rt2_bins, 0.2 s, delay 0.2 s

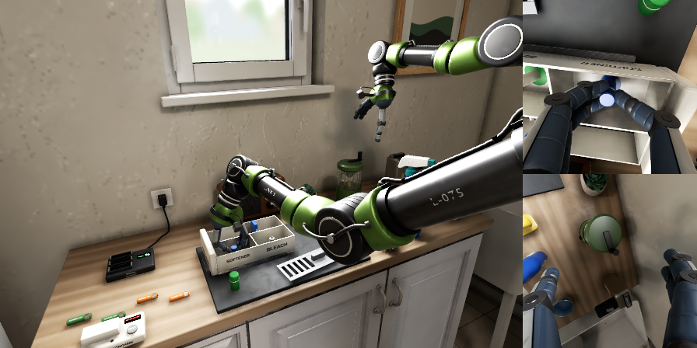R 813 -107 334, 38 5 -92, 92 -16 37, 126, tips 0 -75 146, 12 74 147, -12 74 147. L 679 444 57, 1 -9 -100, -6 99 -9, 6, tips 0 12 144, 12 -10 146, -12 -11 146. Camera 5 574 533, 89 -30 -35, -33 -94 -5

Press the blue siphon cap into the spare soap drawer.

0 129 128 128 128 128 128 0 128 128 128 128 128 128 128 128 128 128 128 133 128 128 128 255 128 128 128 128 128 128 128 128 128
